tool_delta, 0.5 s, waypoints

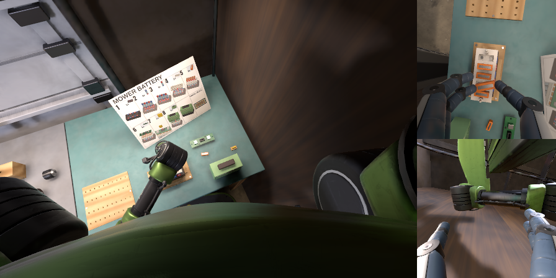R 229 519 -60, 3 -99 -13, 9 13 -99, 126, tips 0 -75 146, 12 74 147, -12 74 147. L -185 790 193, -19 96 -18, -40 9 91, 33, tips 0 23 147, 12 -31 147, -12 -24 146. Base. Head -7 68. Camera 1794, 0 93 37, 100 0 0

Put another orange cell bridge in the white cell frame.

R500500500t500500500i500500500m500500500 L485491518490510530486t500494499i500500500m500509498 B500500500 E500500
